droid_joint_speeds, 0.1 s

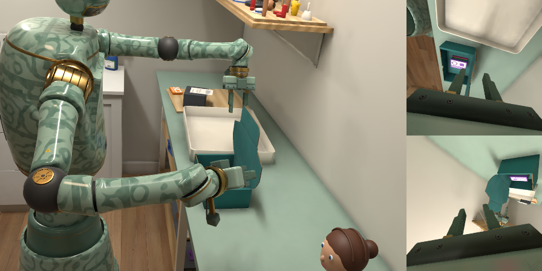R joints -11 69 24 99 143 -53 -81, 503 -438 266, 73 61 -30, -66 54 -51, 40. L joints 93 11 -72 51 124 -107 -17, 623 54 237, 0 -31 -95, 100 -1 0, 40. Torso joints 312. Base. Camera 204 -1236 784, 20 87 -44, 98 -18 10

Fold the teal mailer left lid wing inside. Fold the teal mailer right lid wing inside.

[1.31, 0.27, -1.32, -0.21, -0.32, -0.30, 0.56, 0.64, -0.01, 0.01, 0.00, 0.03, -0.01, 0.01, 0.01, 0.64, 0.006, 0.000, 0.000, 0.00]
